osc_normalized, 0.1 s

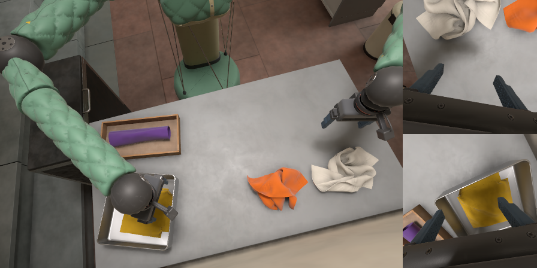R 939 -299 135, 0 0 -100, 88 -47 0, 103. L 848 308 168, 0 0 -100, -25 -97 0, 96. Base. Camera 1028 -109 830, -36 -2 -93, 21 97 -10

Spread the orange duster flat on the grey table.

[-0.005, 0.111, 0.030, -0.006, -0.006, -0.099, -0.87, 0.000, 0.000, 0.000, 0.000, 0.000, 0.000, -0.74, 0.000, 0.000, 0.000]
